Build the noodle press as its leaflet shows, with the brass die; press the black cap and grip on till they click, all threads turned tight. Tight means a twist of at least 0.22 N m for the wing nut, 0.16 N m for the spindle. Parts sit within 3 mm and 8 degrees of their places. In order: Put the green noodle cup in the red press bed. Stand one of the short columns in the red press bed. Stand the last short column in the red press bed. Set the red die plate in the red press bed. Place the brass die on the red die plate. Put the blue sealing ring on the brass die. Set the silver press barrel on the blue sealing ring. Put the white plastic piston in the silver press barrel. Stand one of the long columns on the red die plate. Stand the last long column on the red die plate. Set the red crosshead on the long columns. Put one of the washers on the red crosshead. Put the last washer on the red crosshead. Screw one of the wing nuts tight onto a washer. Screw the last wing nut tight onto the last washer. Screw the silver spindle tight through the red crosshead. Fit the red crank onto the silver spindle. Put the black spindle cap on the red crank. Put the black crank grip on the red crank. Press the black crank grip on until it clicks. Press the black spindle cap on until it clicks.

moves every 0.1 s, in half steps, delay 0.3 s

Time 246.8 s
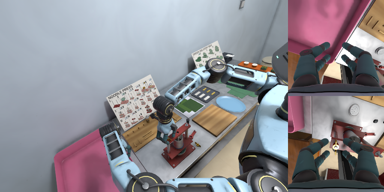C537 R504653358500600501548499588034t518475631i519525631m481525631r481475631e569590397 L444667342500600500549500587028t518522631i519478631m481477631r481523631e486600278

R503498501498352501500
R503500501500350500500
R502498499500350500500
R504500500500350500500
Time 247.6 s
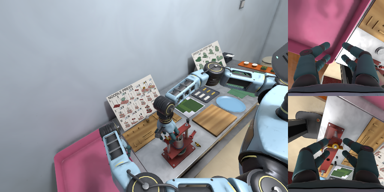C537 R505653357499600500406499534034t518475631i519525631m481525631r481475631e569596400 L444667342500600500549500587028t518522631i519478631m481477631r481523631e486600278

R504498498500396500500e494540502
R504498500500434500500e493554503
hold
hold
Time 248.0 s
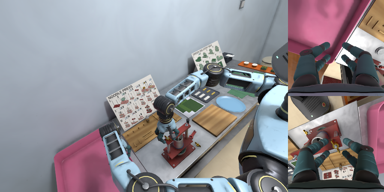C537 R505653357499600500409499459034t518475631i519525631m481525631r481475631e569598400 L444667342500600500549500587028t518522631i519478631m481477631r481523631e486600278

hold
hold
R502498499500504500500t500505500i500495500m500495500r500505500
R503498501500506500500
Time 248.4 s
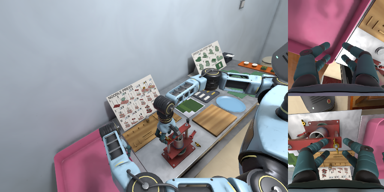C537 R505653358499600500415499447034t518475631i519525631m481525631r481475631e568604401 L444667342500600500549500587028t518522631i519478631m481477631r481523631e486600278

Rt500505500i500495500m500495500r500505500
Rt500505500i500495500m500495500r500505500
Rt500505500i500495500m500495500r500505500
R503500501500508500500t500505500i500495500m500495500r500505500
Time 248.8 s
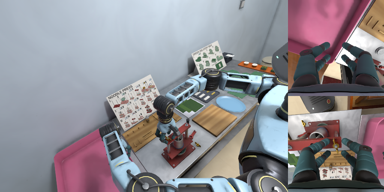C537 R505653358500600500414500449025t518479631i519520631m481520631r481479631e568604401 L444667342500600500549500587028t518522631i519478631m481477631r481523631e486600278

R502500499500546500500t500505500i500495500m500495500r500505500
R502500499500592500500t500505500i500495500m500495500r500505500
R504498498500626500500t501500500i500495500m500499500r500505500
R504498500500640500500i500495500m500501500r500505500
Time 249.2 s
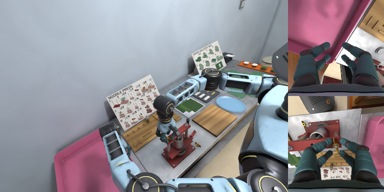C537 R504653358500600500411500455014t518485631i519515631m481515631r481485631e568604401 L444667342500600500549500587028t518522631i519478631m481477631r481523631e486600278

R504500500501644502500i500495500r500505500
R502500499501644502500i500495500r500505500
R502500499501644502500i500495500r500505500e499506498
R502498499500644500500t500508497i500491496m500489496r500510496
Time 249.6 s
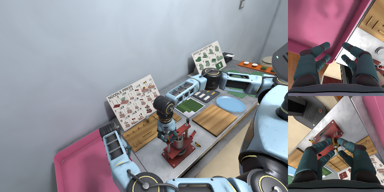C537 R505653358500600500404500528009t519484632i519509631m481515631r481490631e568603401 L444667342500600500549500587028t518522631i519478631m481477631r481523631e486600278

R503498501500646500500t500522490i500473482m500469483r500527482
R503500501500646500500t500532480i500462465m500457467r500538465
R503498501500646500500t500532478i500462461m500457462r500541458
R501498502501644502500m500458463
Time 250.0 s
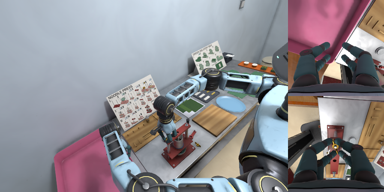C537 R505653357500600501456499590000t519487630i519502629m481511630r481496630e568604400 L444667342500600500549500587028t518522631i519478631m481477631r481523631e486600278

R501496502501644502500t500530480r500540459
R501496502501644502500
R501496502500646500500
R501496502500646500500
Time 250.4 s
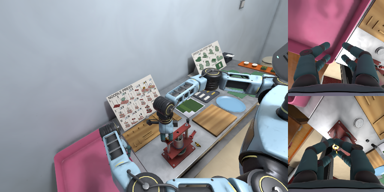C537 R505654357501600501537499593000t518489629i519502629m481510630r481496630e568603400 L445666342500600500549500587028t518522631i519478631m481477631r481523631e486600278

R501496502500646500500
R499496503503646501500
R499496503503644501500
R500496504503644501500
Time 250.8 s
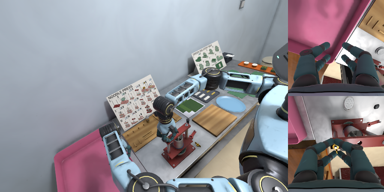C537 R505654357501600500594499535000t518489629i519502629m481510630r481497630e568602400 L445667342500600500549500587028t518522631i519478631m481477631r481523631e486600278

R500496504500644500500
R500496504500646500500
R500496504500646500500
R500496504502646499500
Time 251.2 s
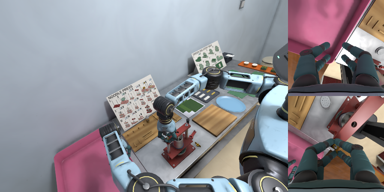C537 R505654357501600500589499454000t518489629i519502629m481510630r481497629e568601400 L445666342500600500549500587028t518522631i519478631m481477631r481523631e486600278

R500496504502646499500
R502496504502646499500
R502496506501646502500
R502496506500640500500
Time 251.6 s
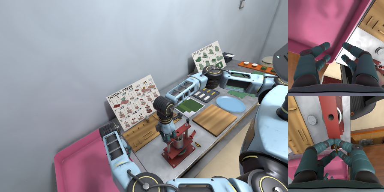C537 R505654357501600499525499403000t518489629i519502629m481510630r481497629e568600400 L445667342500600500549500587028t518522631i519478631m481477631r481523631e486600278

R502496506500616500500
R504498500499584498500e500474489
R506498500501562497500e509406459
R504498500499554498500e518366428
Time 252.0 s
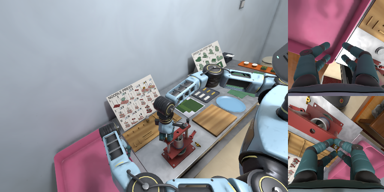C537 R505654357500600499449499414000t518489629i519502629m481510630r481497629e569598400 L444667342500600500549500587028t518522631i519478631m481477631r481523631e486600278

R503496503500552500500e523364404
R502496506501544502500t500517491i500475482m500473483r500526481e520406414
R502496506501528502500t500502499i500497499m500497499r500503499
Rt500498500i500502500m500502500r500498500
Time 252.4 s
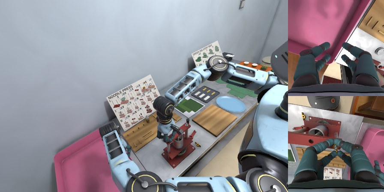C537 R505654357500600499423500436000t518489629i519502629m481510630r481497629e571581392 L444667342500600500549500587028t518522631i519478631m481477631r481523631e486600278

Rt500497500i500504500m500504500r500497500
R502498504500502500500t500491500i500514500m500509500r500486500
Rt500485501i500522501m500514500r500480501
Rt500491501i500519501m500511501r500484501
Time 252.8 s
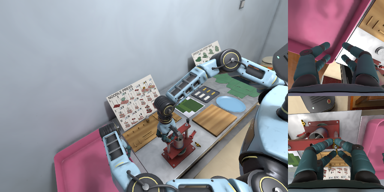C537 R505653357499600499416499446003t518486630i519505630m481513630r481494630e573574385 L444667342500600500549500587028t518522631i519478631m481477631r481523631e486600278

Ri500510501m500506501
R504498500500494500500
R504498500500458500500
R504500500500412500500r500499500
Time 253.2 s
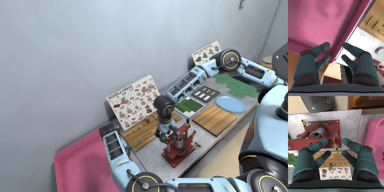C537 R504653358500600500415499447034t518475631i519524631m481525631r481477631e573574385 L444667342500600500549500587028t518522631i519478631m481477631r481523631e486600278

R504500498500376500500
R504500498500360500500
R504500498500356500500
R504500498500354500500
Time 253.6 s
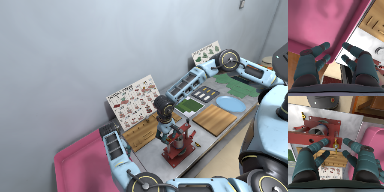C537 R505653357500600500442500419034t518475631i519525631m481525631r481475631e572576387 L444667342500600500549500587028t518522631i519478631m481477631r481523631e486600278

R504500498500354500500
R504498500501354502500e494522516
R504498500501354502500
R504498500500354500500
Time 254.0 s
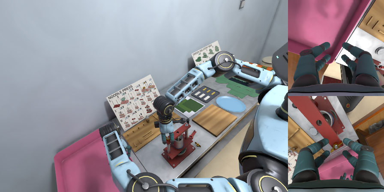C537 R505654357500600500522500402034t518475631i519525631m481525631r481475631e571581391 L444667342500600500549500587028t518522631i519478631m481477631r481523631e486600278

R504498498500354500500
R503500501500356500500
R503500501500356500500
R503500501500354500500
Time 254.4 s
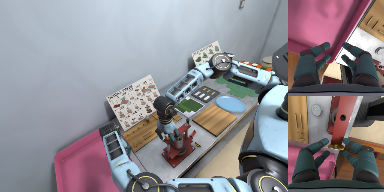C537 R505653357500600500587500451034t518475631i519525631m481525631r481475631e571584394 L444667342500600500549500587028t518522631i519478631m481477631r481523631e486600278

R504498500500354500500
R504500500498358501500t500504500i500496500m500495500r500505500
R504498500498394501500
R503500501500438500500t500504500i500495500m500494500r500505500
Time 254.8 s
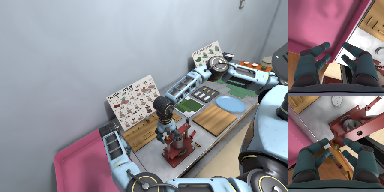C537 R505654357501600500595499532034t518475631i519525631m481525631r481475631e570588396 L444667342500600500549500587028t518522631i519478631m481477631r481523631e486600278

R503498501t500504500i500496500m500494500r500505500
Rt500504500i500496500m500495500r500505500
Rt500504500i500496500m500494500r500505500
Rt500504500i500496500m500494500r500505500
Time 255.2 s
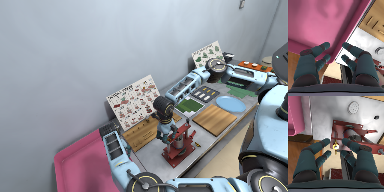C537 R505654357501600500569499572024t518480631i519520631m481519631r481481631e569590397 L444667342500600500549500587028t518522631i519478631m481477631r481523631e486600278

Rt500504500i500496500m500494500r500505500
Rt500504500i500496500m500494500r500505500
Rt500504500i500496500m500494500r500505500
Rt500504500i500496500m500494500r500505500
